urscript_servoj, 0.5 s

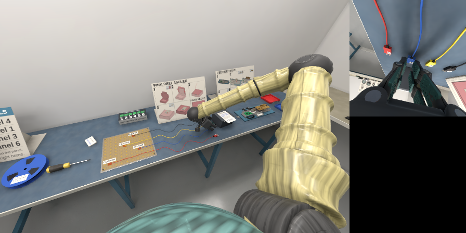R joints 124 59 26 120 65 91 -27, 579 -543 42, -3 -70 -72, 100 -5 0, 17. Torso joints 673. Base. Head -25 41. Camera 128 -38 680, 68 -32 -66, -43 -90 0
servoj([2.1671, 1.0218, 0.4464, 2.0960, 1.1344, 1.5833, -0.4653])
rq_move(217)
set_torso([0.673])
set_base([0.000, 0.000, 0.0000])
set_head([-0.4445, 0.7163])

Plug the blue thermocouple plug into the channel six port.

servoj([2.2696, 1.0157, 0.5167, 2.2341, 1.1677, 1.5371, -0.6280])
rq_move(222)
set_base([0.000, 0.000, 0.0002])
